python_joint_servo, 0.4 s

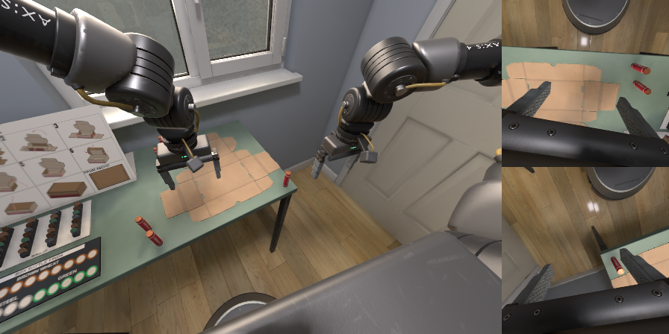R joints 129 58 -123 134 -77 15 162, 388 -373 978, 0 0 -100, 0 100 0, 110. L joints 136 -6 -132 107 -34 32 -159, 459 18 1005, 0 0 -100, 0 100 0, 110. Torso joints 691. Base. Camera 128 -27 1385, 63 -21 -74, -32 -95 0
right.servo_j([2.255, 1.007, -2.151, 2.330, -1.345, 0.264, 2.820])
right.gripper.move(0.110)
left.servo_j([2.365, -0.100, -2.310, 1.869, -0.585, 0.552, -2.767])
left.gripper.move(0.110)
torso.move(0.691)
base.move(0.000, 0.000, 0.000)

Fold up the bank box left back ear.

right.servo_j([2.264, 1.007, -2.147, 2.346, -1.347, 0.268, 2.836])
left.servo_j([2.373, -0.093, -2.304, 1.888, -0.584, 0.542, -2.759])
base.move(0.042, -0.002, -0.110)
